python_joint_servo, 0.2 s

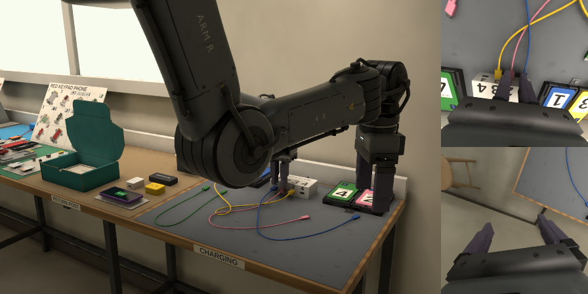R joints 10 -9 -42 87 -1 -100 44, 385 75 214, 0 0 -100, 0 100 0, 94. L joints 2 0 55 77 6 -77 -5, 263 555 54, 0 0 -100, -83 56 0, 21. Torso joints 668. Base. Camera 137 -654 526, -4 96 -29, 100 4 -3
right.servo_j([0.175, -0.163, -0.731, 1.514, -0.015, -1.752, 0.760])
right.gripper.move(0.094)
left.servo_j([0.029, -0.006, 0.953, 1.338, 0.113, -1.350, -0.086])
left.gripper.move(0.021)
torso.move(0.668)
base.move(0.000, 0.000, 0.000)

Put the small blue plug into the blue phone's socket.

left.servo_j([0.031, -0.016, 0.812, 1.351, 0.152, -1.358, -0.054])
left.gripper.move(0.028)
